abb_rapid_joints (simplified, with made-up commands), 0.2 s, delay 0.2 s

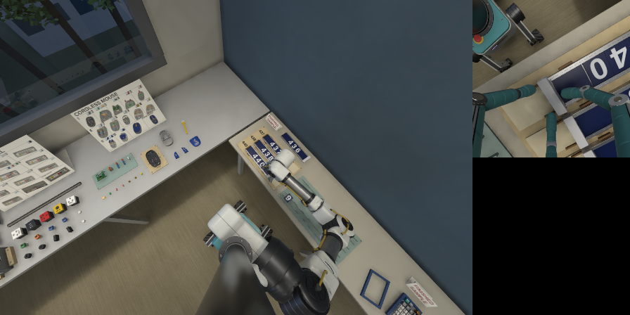R joints 50 14 -85 109 51 -94 71, 404 105 23, 0 5 -100, 94 34 2, 41, tips 0 -33 202, 20 12 199, -22 13 200. Torso joints 454. Base. Camera 20 34 1145, 26 25 -93, 69 -72 0
MoveAbsJ [50.4,14.3,-85.4,109.2,51.1,-93.7,71.2], v10, fine, tool0;
g_MoveTo 41.1;
Set_thumb [0.0,-32.7,202.2];
Set_index [20.0,11.6,199.4];
Set_middle [-21.5,12.8,199.8];
Set_torso [453.8];
Set_base [0.0,0.0,0.0];

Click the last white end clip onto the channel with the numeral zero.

MoveAbsJ [49.6,14.9,-85.8,109.2,49.8,-92.0,70.8], v30, fine, tool0;
g_MoveTo 1.4;
Set_thumb [0.0,-9.3,195.3];
Set_index [0.6,0.3,193.1];
Set_middle [-1.8,1.6,193.1];
